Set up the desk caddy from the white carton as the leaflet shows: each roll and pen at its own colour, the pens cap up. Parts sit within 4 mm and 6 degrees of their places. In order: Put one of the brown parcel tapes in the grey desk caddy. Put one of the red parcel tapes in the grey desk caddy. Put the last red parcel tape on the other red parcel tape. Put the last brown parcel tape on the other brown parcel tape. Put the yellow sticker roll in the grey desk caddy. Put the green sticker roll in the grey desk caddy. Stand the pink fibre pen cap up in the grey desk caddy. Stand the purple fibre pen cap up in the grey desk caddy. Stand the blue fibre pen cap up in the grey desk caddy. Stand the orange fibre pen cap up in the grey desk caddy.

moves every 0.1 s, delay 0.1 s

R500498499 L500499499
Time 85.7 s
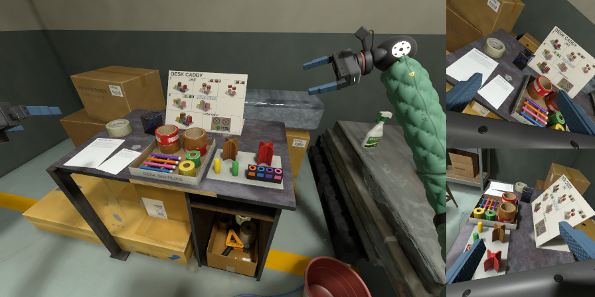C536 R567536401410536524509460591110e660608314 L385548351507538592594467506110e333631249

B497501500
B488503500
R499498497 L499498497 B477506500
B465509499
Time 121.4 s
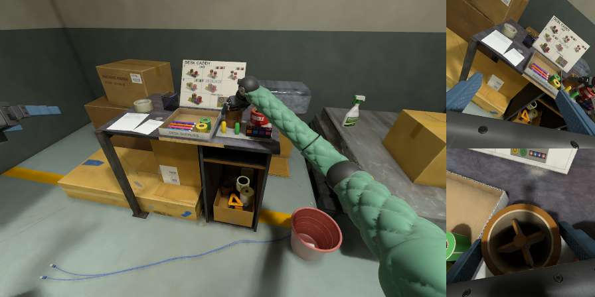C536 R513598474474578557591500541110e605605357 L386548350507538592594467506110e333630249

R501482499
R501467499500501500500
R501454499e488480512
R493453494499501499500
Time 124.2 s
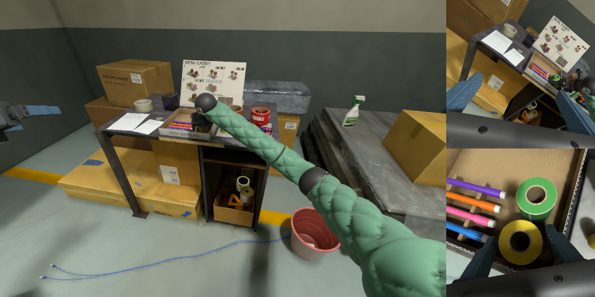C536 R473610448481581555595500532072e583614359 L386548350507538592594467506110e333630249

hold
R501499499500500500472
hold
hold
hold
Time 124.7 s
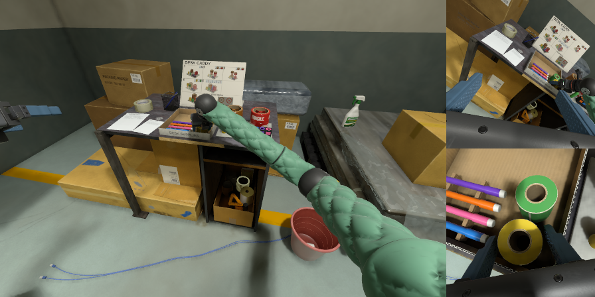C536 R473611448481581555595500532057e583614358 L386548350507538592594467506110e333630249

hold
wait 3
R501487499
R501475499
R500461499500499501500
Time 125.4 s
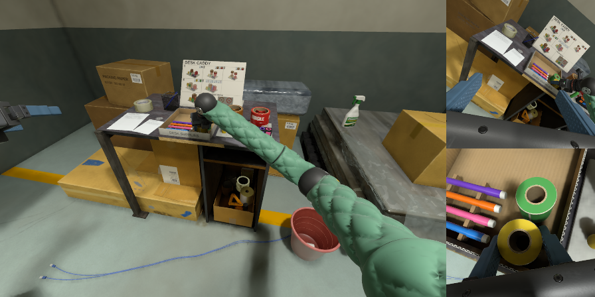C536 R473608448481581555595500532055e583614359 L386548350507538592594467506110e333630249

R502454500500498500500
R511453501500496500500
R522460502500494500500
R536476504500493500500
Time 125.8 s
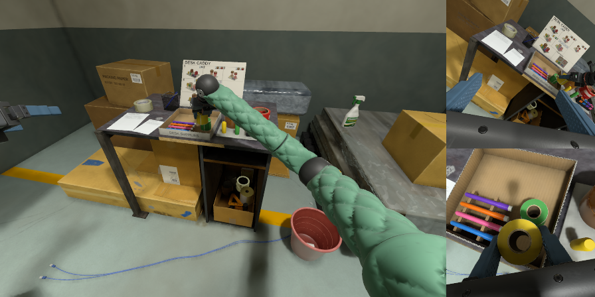C536 R475591449479581555593500536055e583605363 L386548350507538592594467506110e333630249

R545488505500493500500e531500493
R548499505500493501500e534506489
R544504505500493501500e531507488
R533507504500495500500
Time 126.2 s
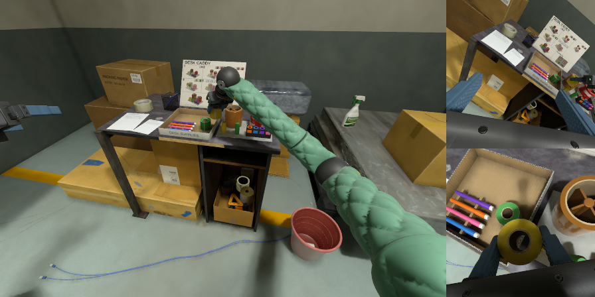C536 R492587451473581552589500545055e596604360 L386548350507538592594467506110e333630249

R521508502
R511505500500499499500
hold
hold
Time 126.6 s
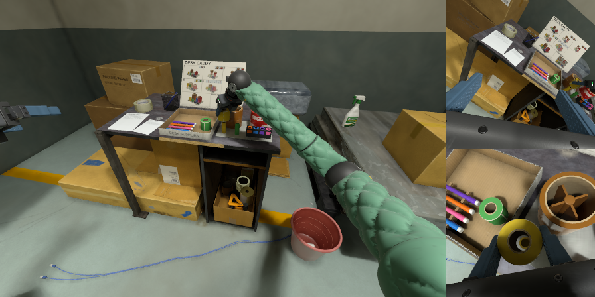C536 R500590452472581551587500549055e604605357 L386548350507538592594467506110e333630249

hold
R501507499
R501516499
R501523500500500501500
R501524500
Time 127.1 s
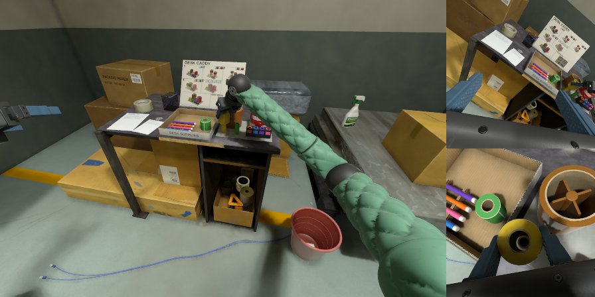C536 R500595452472581551587500549055e604607356 L386548350507538592594467506110e333630249

R501526499
R501528498
R501523499
R501515500
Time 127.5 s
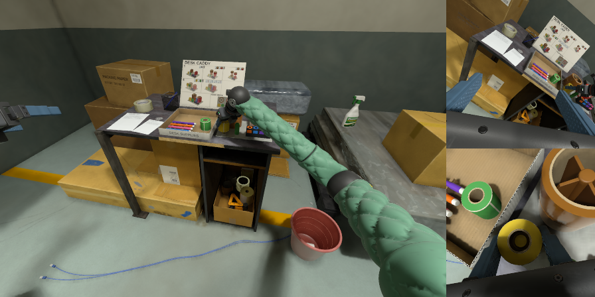C536 R500606452471581551587500549055e606612353 L386548350507538592594467506110e333630249

R501506499
hold
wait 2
R501499500500500500511
hold
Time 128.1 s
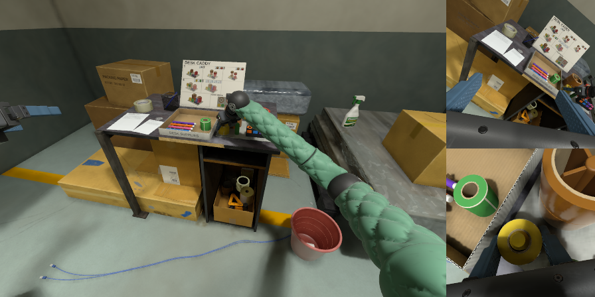C536 R500609452471581551587500549055e606614352 L386548350507538592594467506110e333630249

hold
hold
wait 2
R500493499
R500483499
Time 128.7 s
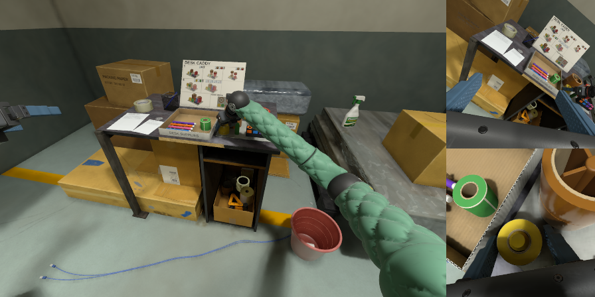C536 R500610452472581551587500549066e606614352 L386548350507538592594467506110e333630249

R501470499
R501457499500499500500
R496457502500498500506e486483513
R486463507501497500500
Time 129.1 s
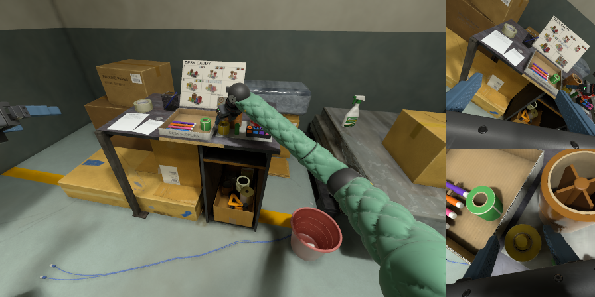C536 R500599452471581551587500549066e605609355 L386548350507538592594467506110e333630249

R473480512501497500500
R464496517501497501500
R459508520500497501500
R462513520500497500500
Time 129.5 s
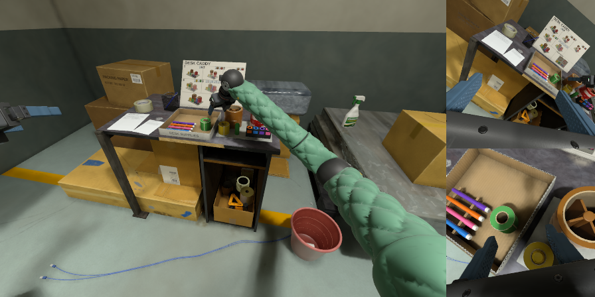C536 R490590457469581550585500553072e595604361 L386548350507538592594467506110e333630249

R468514516501498500500
R478513511
R489509505501499501500
R497504501
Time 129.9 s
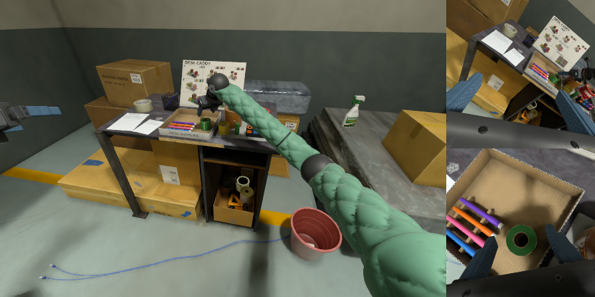C536 R476596464467581549583500555072e584603363 L386548350507538592594467506110e333630249

hold
hold
hold
R501508500
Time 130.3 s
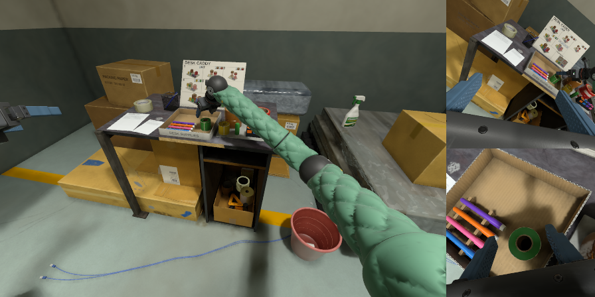C536 R475598464467580549583500556072e583604363 L386548350507538592594467506110e333630249

R501517500
R502525499
R502524499
R501520499500501500500
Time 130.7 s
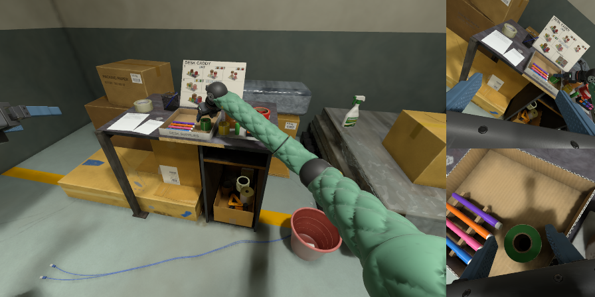C536 R475606464467580549583500556072e584607362 L386548350507538592594467506110e333630249

R501513499e494510497
R501506499
hold
hold
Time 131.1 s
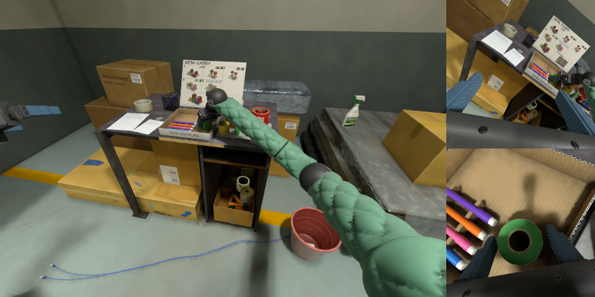C536 R475611464467580550583500555072e584610360 L386548350507538592594467506110e333630249

R501498499500500500472
hold
hold
hold
hold
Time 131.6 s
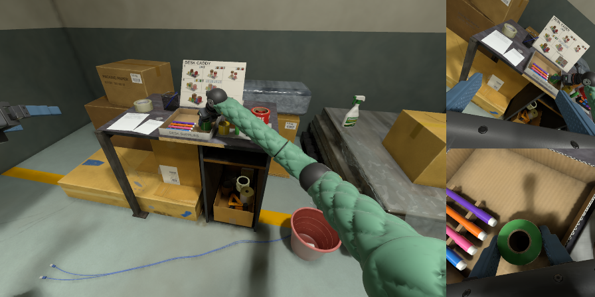C536 R475611464467580550583500555054e584610360 L386548350507538592594467506110e333630249

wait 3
R501488499
R502476499
R507463497500499500500
R514457493500498500500
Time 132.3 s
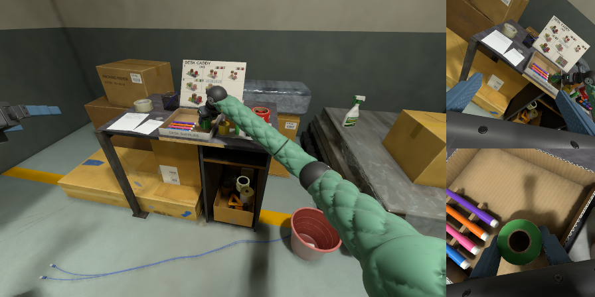C536 R476607464467580550583500555054e584608361 L386548350507538592594467506110e333630249

R527459489500497500500
R536467486500497500500
R543475484500497500500
R544481482500497500500e532502490
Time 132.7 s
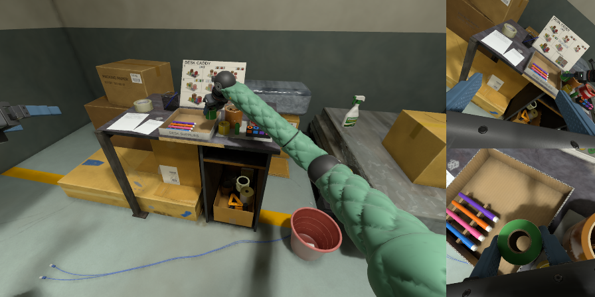C536 R485592461466580549582499558054e592602362 L386548350507538592594467506110e333630249

R546486482500497500500
R546490482500497500500
R547497482499497500500
R543504483
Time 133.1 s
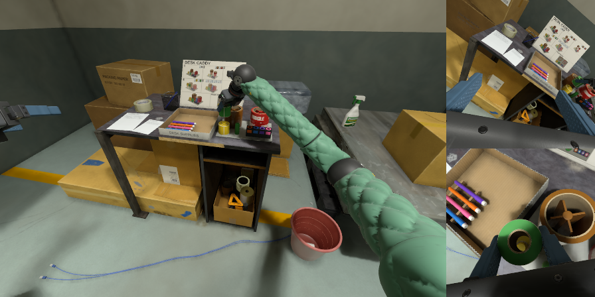C536 R503585454464580548579499561054e607602357 L386548350507538592594467506110e333630249

R530511488500498500500
R517513494500499500500
R506509497
hold
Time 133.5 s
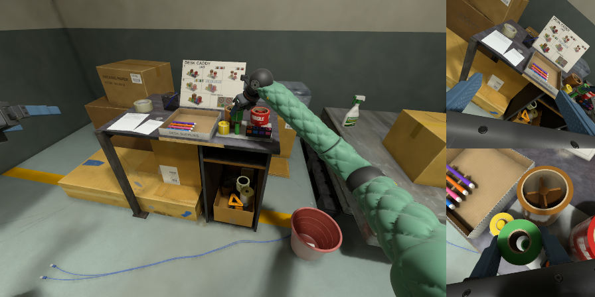C536 R515589449463580547577499563054e619605350 L386548350507538592594467506110e333630249

hold
hold
R501507500
R501517500
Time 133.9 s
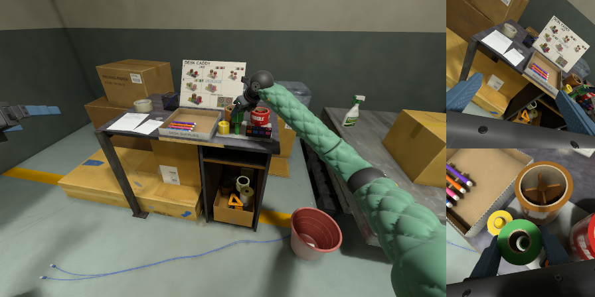C536 R516590449463580546578500563054e619606350 L386548350507538592594467506110e333630249

R501523500
R501524499
R501526499e498517492
R501528499
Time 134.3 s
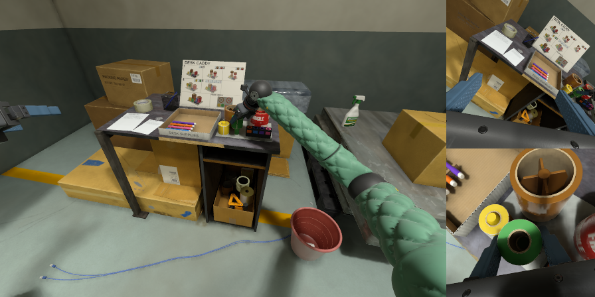C536 R516600449463581546578500563054e620609348 L386548350507538592594467506110e333630249

R501524499
R501515499
R501507499
hold
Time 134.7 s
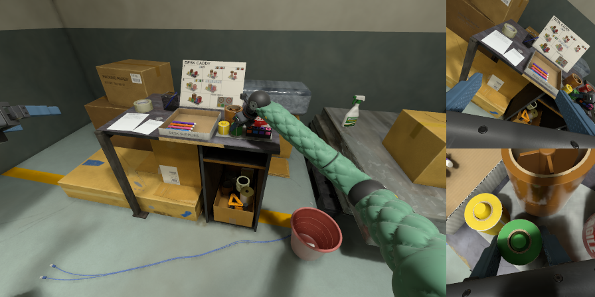C536 R516609449463580546578500563054e621614345 L386548350507538592594467506110e333630249

hold
hold
R501499500500500500512
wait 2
R501499499
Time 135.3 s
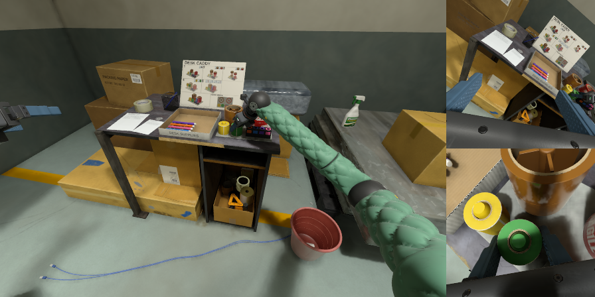C536 R516609449463580546578500563065e621615344 L386548350507538592594467506110e333630249

R501492499
R501481499
R500467499500498500500
R498456499500495500500
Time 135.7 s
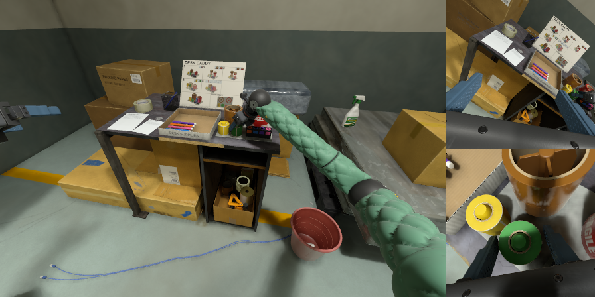C536 R516606449463580546578500563066e621613345 L386548350507538592594467506110e333630249

R489450500501492501500
R476455501500489501500
R461467502500487501460
R452480504500487500460e458490523
